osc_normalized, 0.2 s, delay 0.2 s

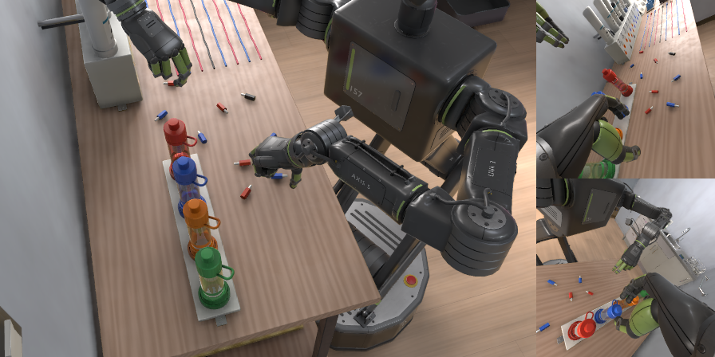R 401 -287 364, 0 0 -100, -17 99 0, 33, tips 15 23 124, 23 71 125, 7 71 125, -10 40 66, -21 39 60. L 333 -45 203, 0 0 -100, -18 98 0, 60, tips 15 -10 125, 24 -84 126, 7 -84 125, -10 -40 66, -21 -39 60. Base. Camera 810 429 1120, -40 -42 -81, -73 68 0

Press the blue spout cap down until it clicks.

done
